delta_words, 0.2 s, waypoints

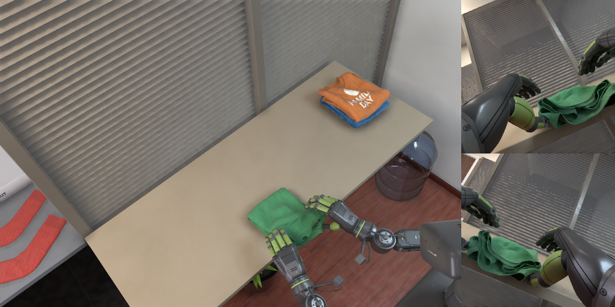R 128 1245 671, -77 52 38, -35 -83 43, 65, tips 15 7 125, 21 87 125, 4 88 125, -12 87 122, -27 89 109. L 23 1242 589, -26 46 85, 30 88 -38, 52, tips 15 -18 124, 21 -84 126, 4 -85 125, -13 -86 122, -28 -88 109. Base. Camera 1290, -9 79 60, 99 12 0

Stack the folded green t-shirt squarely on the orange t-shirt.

R left 1 down 3 close 8t500504500i500496500m500495500r500496500l500496500 L down 3 away 1 open 5t499506501i500501499m500502500r500503500l500503500
